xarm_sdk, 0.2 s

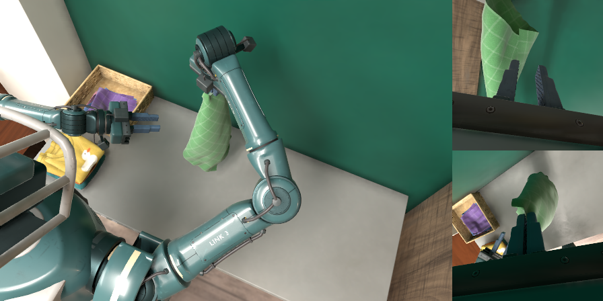R 502 -186 1202, 26 10 -96, -28 -94 -17, 2. L 446 -29 1030, 55 -78 -30, 82 58 0, 25. Base. Camera -15 -396 1911, 46 15 -88, 39 -92 5
right.set_servo_cartesian([501.5, -186.2, 1202.1, -169.8, -12.5, -19.0])
right.set_gripper_position(14)
left.set_servo_cartesian([446.4, -29.1, 1030.0, -179.8, 72.5, 125.4])
left.set_gripper_position(193)
base.move(0.0, 0.0, 0.0)

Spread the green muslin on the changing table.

right.set_servo_cartesian([502.7, -186.0, 1199.7, -174.1, -10.3, -18.6])
right.set_gripper_position(0)
